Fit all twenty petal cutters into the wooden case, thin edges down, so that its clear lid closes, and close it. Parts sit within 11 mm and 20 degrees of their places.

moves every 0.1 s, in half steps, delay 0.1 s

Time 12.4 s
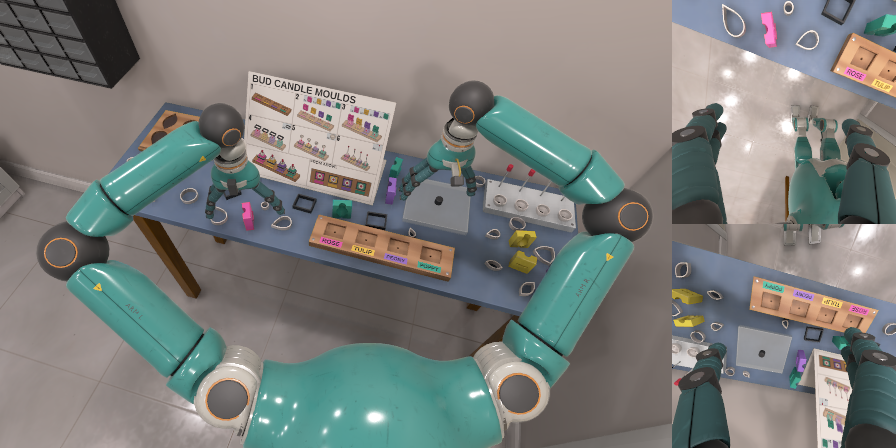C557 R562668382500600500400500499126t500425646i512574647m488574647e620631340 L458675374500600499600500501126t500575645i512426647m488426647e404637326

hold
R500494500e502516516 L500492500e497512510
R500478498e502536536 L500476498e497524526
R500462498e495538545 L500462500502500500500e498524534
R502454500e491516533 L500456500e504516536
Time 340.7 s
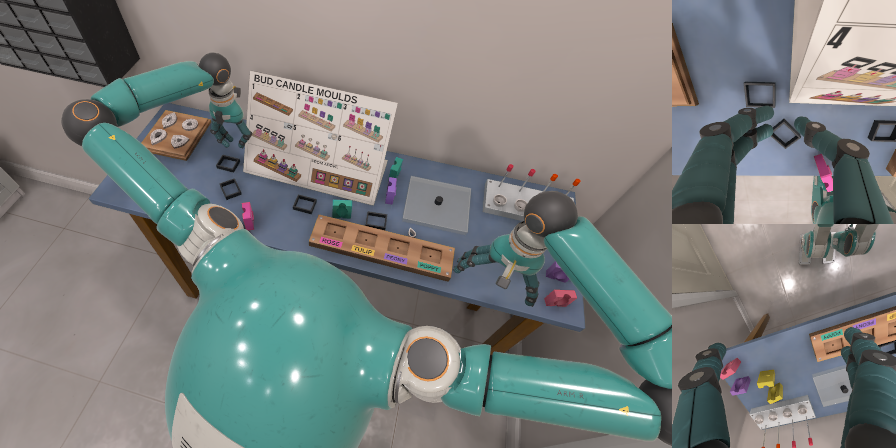C557 R586681334500600500416500554126t500425646i512574647m488574647e617640269 L439705452500600500595500468022t500520646i512481647m488480647e385639400

L617500427498506500500
L618500433500524498500e548550569
L620500437500546498500e569552579
L624500441500572500500e592558587
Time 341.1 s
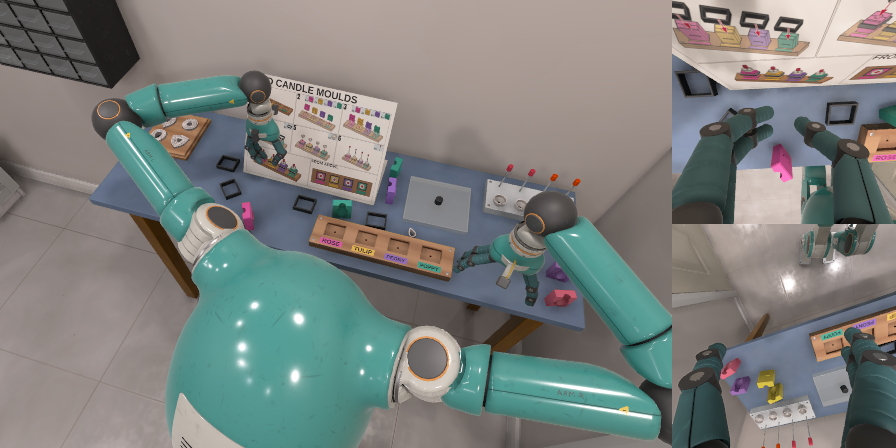C557 R586681334500600500416500554126t500425646i512574647m488574647e617640269 L465705437500600500590500456022t500520646i512481647m488480647e392647411

L627502444498594500500e615556584
L627500446498604500500
L627498446500606500500
L625500445500606500500e641522541
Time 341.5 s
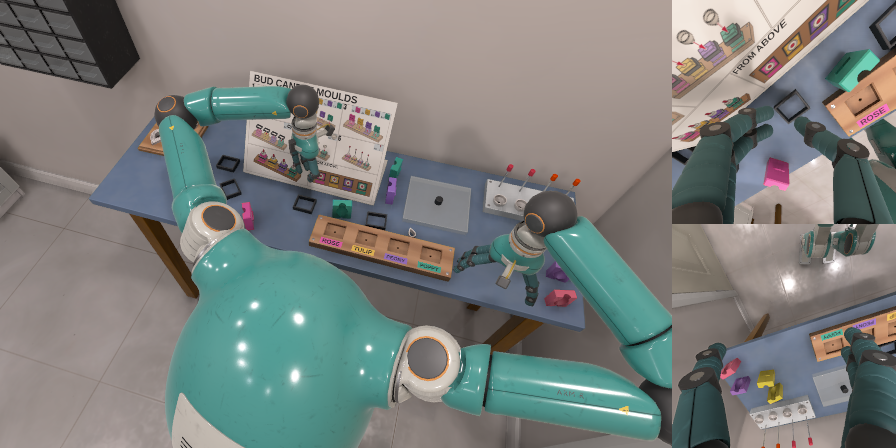C557 R586681334500600500416500554126t500425646i512574647m488574647e617640269 L492705425500600499541500409022t500520646i512481647m488480647e415659429

L627500444500606500500e643502525
L625500445500606500500e638484510
L627502442500608500500e637488498
L625500445500606498500e631498486
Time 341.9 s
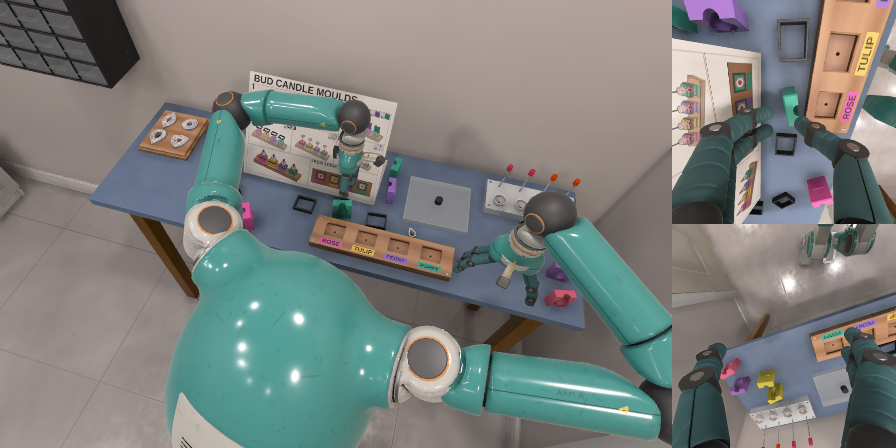C557 R586681334500600499416500554126t500425646i512574647m488574647e617640269 L519705413499600500464499407022t500520646i512481647m488480647e446661435

L623502445498604498500e626494475
L615510450500598500500e615486466
L606516455500590500500e602496461
L592532460500572498500e588510461
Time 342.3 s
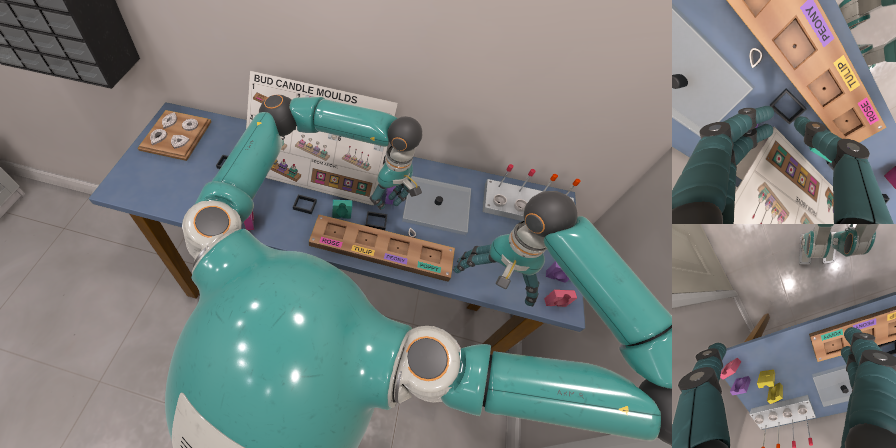C557 R586681334500600499416500554126t500425646i512574647m488574647e617640269 L545706401498600500410499456022t500520646i512481647m488480647e474659430

L577548466500554498500e571524464
L554558476500534498500
L533562486500520498500
L515548494500510498500
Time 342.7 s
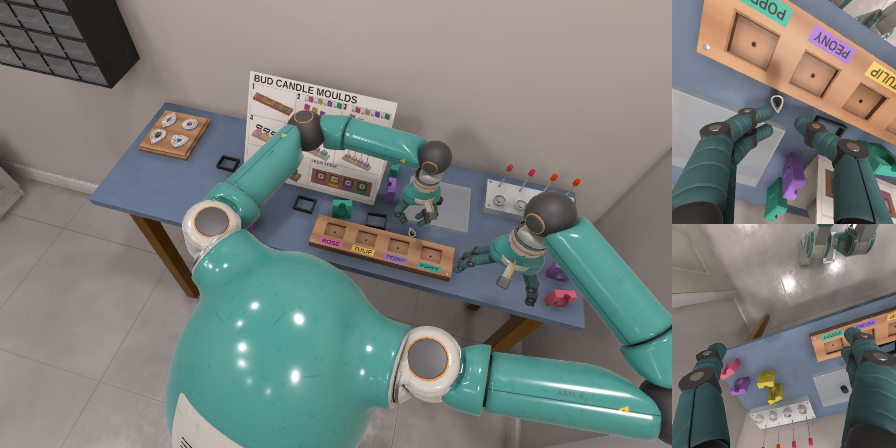C557 R586681334500600500416500554126t500425646i512574647m488574647e617640269 L559717395499600500400499490022t500520646i512481647m488480647e490663422

L506536497
L502518500
L500508500
L500504500
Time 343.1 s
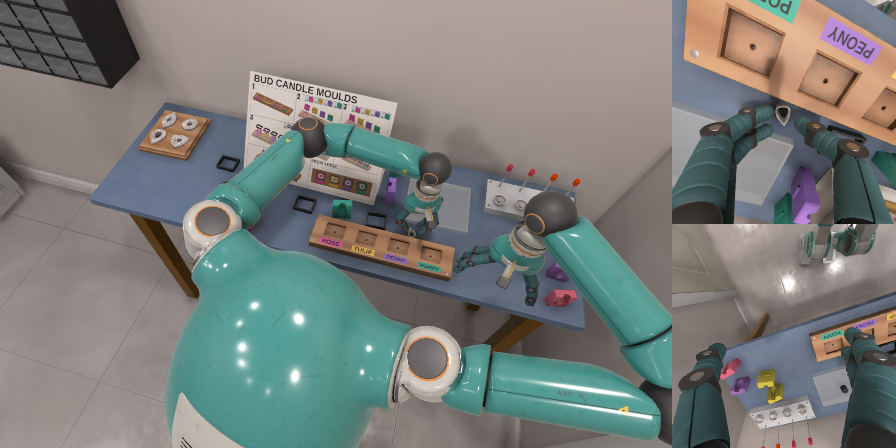C557 R586681334500600500416500554126t500425646i512574647m488574647e617640269 L561723394499600500400499494022t500520646i512481647m488480647e492667421

hold
hold
hold
L500504498
L498510496
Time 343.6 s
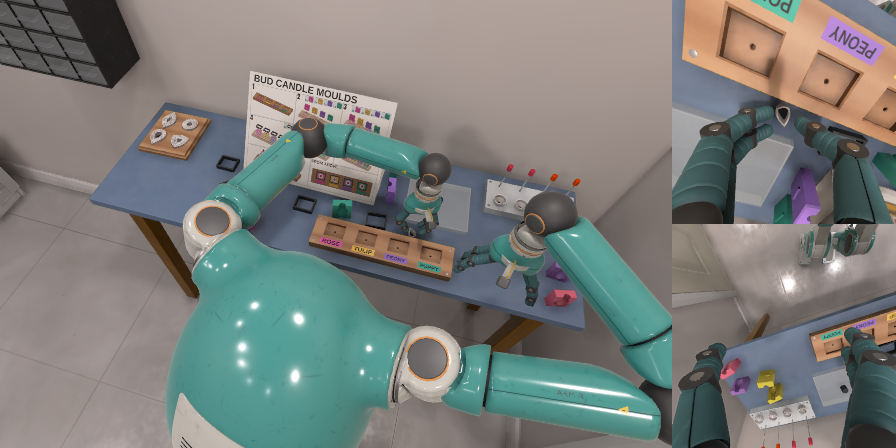C557 R586681334500600500416500554126t500425646i512574647m488574647e617640269 L561724394499600500400499493022t500520646i512481647m488480647e491668421

L498516496
L500518498
L500520498
L500520500
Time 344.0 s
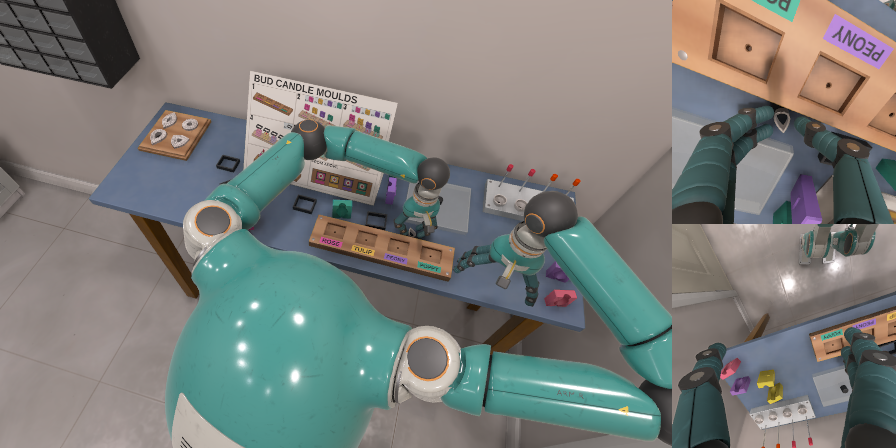C557 R586681334500600500416500554126t500425646i512574647m488574647e617640269 L561727394499600500400499493022t500520646i512481647m488480647e491669421

L500518500
L500512500
hold
Lt500501500
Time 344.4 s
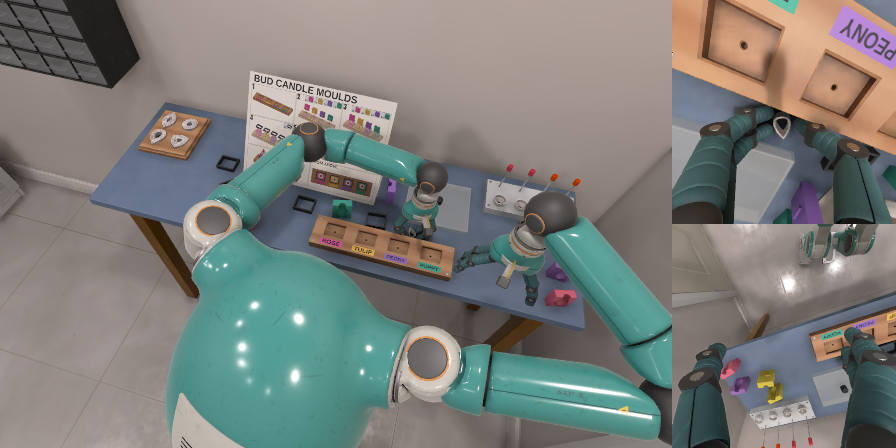C557 R586681334500600500416500554126t500425646i512574647m488574647e617640269 L560730394499600500400499493022t500520646i512481647m488480647e491671421

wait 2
Lt500495500i500506500m500506500
hold
Lm500506499
Lt500495500i500506499m500507499
Lt500501500i500506499m500502499
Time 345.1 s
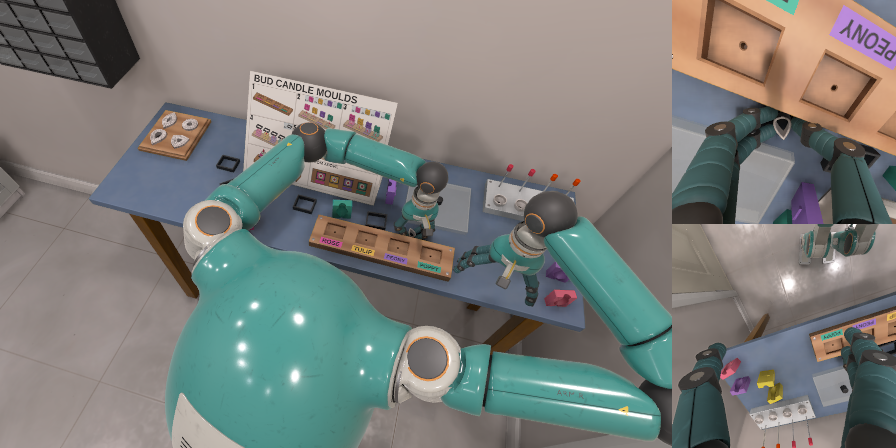C557 R586681334500600500416500554126t500425646i512574647m488574647e617640269 L560730394499600500400499494013t500516646i512486647m488485647e491671421

Lt500497499i500503499m500503499
Lt500495497i500503498m500504498
Li500502499
Lt500494498i500503499
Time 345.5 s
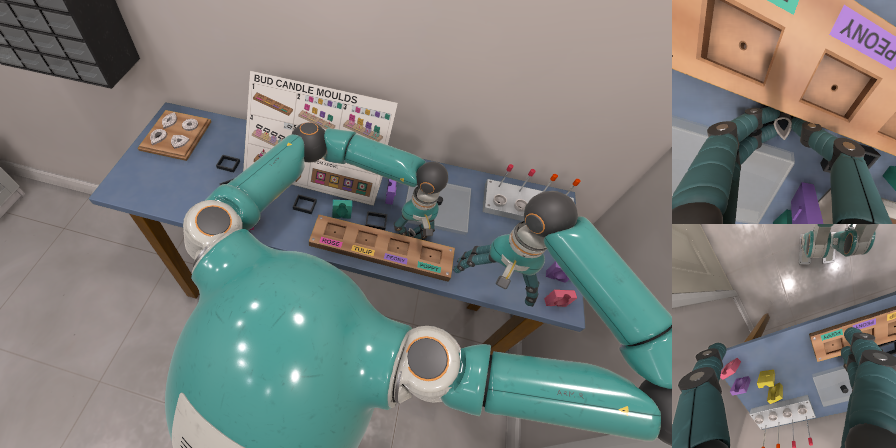C557 R586681334500600500416500554126t500425646i512574647m488574647e617640269 L560730394499600500400499493012t500515645i512487647m488486647e491671421

Li500504499
Lt500496499i500503499m500503499
Lm500504499
hold
L500490500
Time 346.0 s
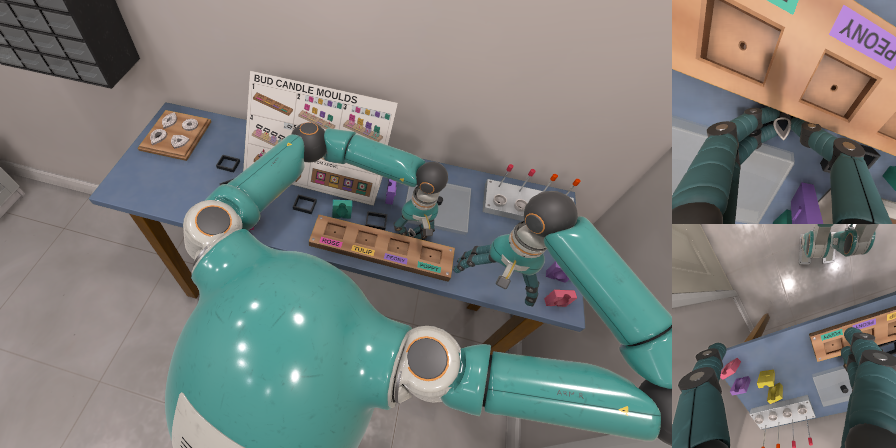C557 R586681334500600500416500554126t500425646i512574647m488574647e617640269 L560730394499600500400499493012t500515645i512487647m488486647e491671421

L498472502
L493446509
L480426520
L460424538
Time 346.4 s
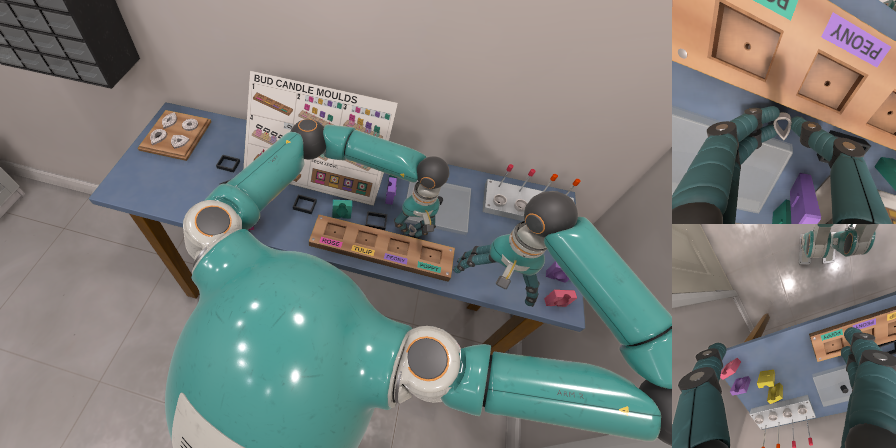C557 R586681334500600500416500554126t500425646i512574647m488574647e617640269 L560725394499600500400499493012t500515645i512487647m488486647e491668421

L436442559500498500500
L415462571500492500500
L399480575500488500500
L389492570500486502500
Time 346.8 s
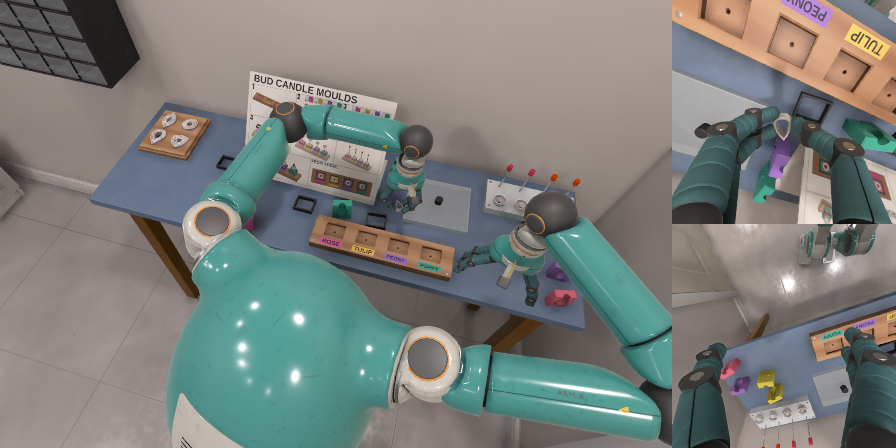C557 R586681334500600500416500554126t500425646i512574647m488574647e617640269 L547712406500600500400500491012t500515645i512487647m488486647e477662429

L382498563500482502500
L379500557500480502500
L378500549500478500500e370488504
L374500543500478500500e366484492
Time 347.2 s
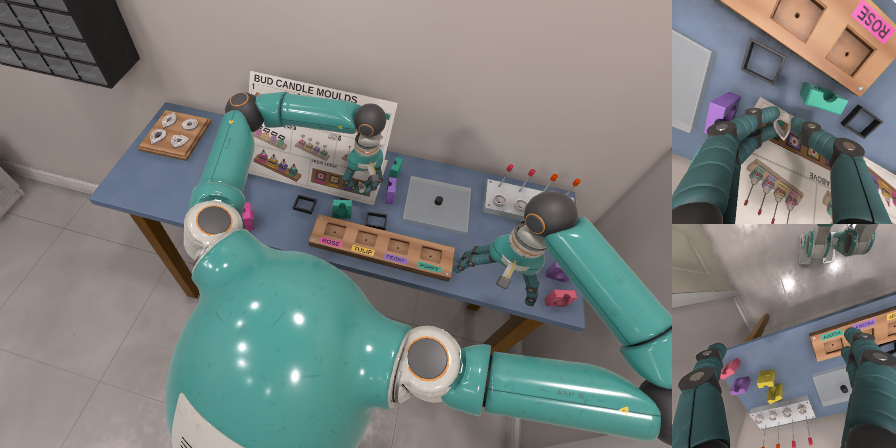C557 R586681334500600500416500554126t500425646i512574647m488574647e617640269 L522710420500600500402500478012t500515645i512487647m488486647e450661435

Re500500500 L371500540498478502500e365480478
L373502534498480502500
L373498532500480500500
L368504528500472502500
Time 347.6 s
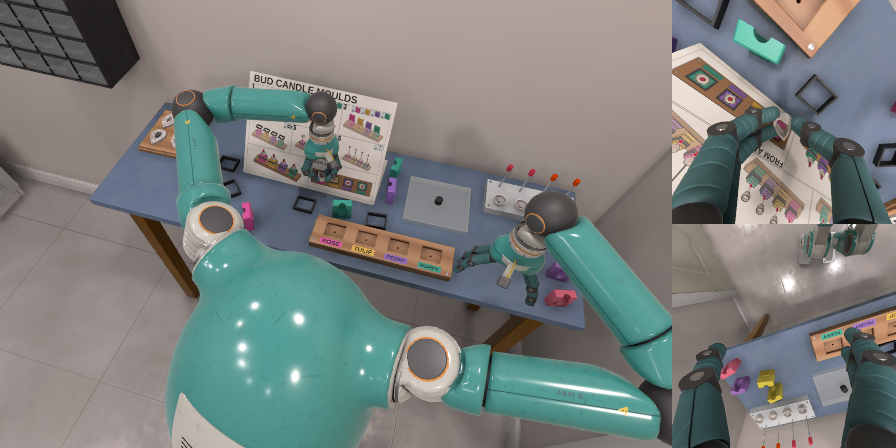C557 R586681334500600500416500554126t500425646i512574647m488574647e617640269 L495710428500600500407500463012t500515645i512487647m488486647e421657430

L370500528500460500500
L372500530500444500500
L371500534498430500500
L373500537498422500500
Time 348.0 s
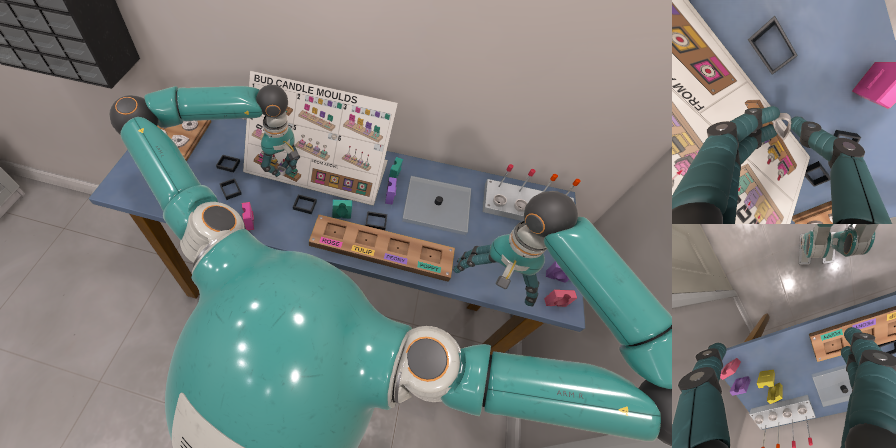C557 R586681334500600500416500554126t500425646i512574647m488574647e617640269 L467711434500600500422500438012t500515645i512487647m488486647e395649415

L372500544500420500500
L376500547500424502500e460466430
L378500549500426502500e472478447
L381500553500428500500e482484460
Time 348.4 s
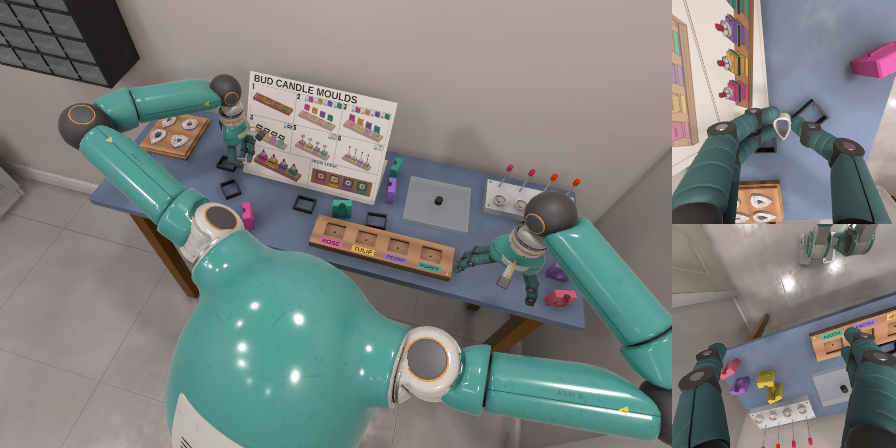C557 R586681334500600500416500554126t500425646i512574647m488574647e617640269 L440711443500600499469499405012t500515645i512487647m488486647e383640397

L381500557500432500500e489488473
L380500561500432500500e497494488
L382500565500430500500e502502504
L386502566500428502500
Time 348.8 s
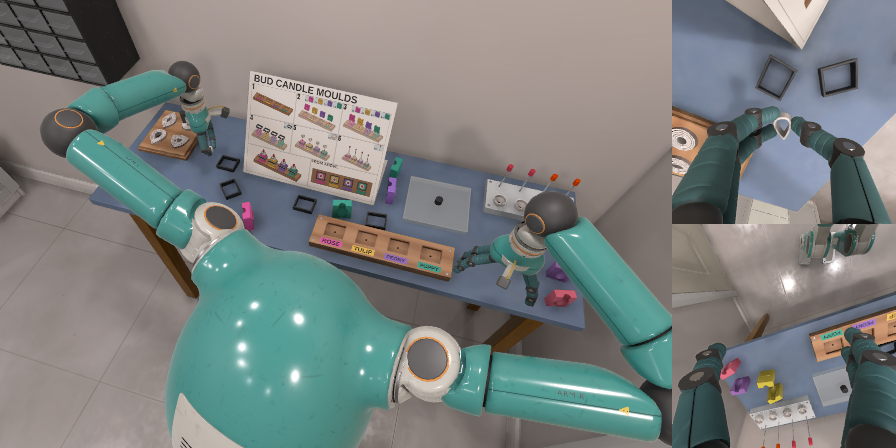C557 R586681334500600500416500554126t500425646i512574647m488574647e617640268 L414710455501600499521499402012t500515645i512487646m488486647e380637390

L389500568500426502500t500495499
L392500568500428500500t500495498m500505498
L400504567500432500500t500494498
L410508564500442502500
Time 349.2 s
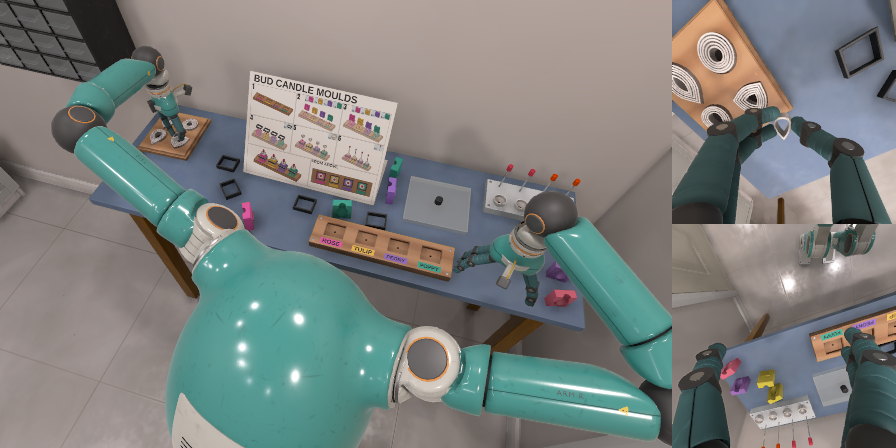C557 R586681334500600500416500554126t500425646i512574647m488574647e617640269 L389710470501600499568498427011t500515645i512487646m488486647e382640396

L424514558500456502500t500495498
L437522549502470502500
L455536535502482502500
L472544523500490502500
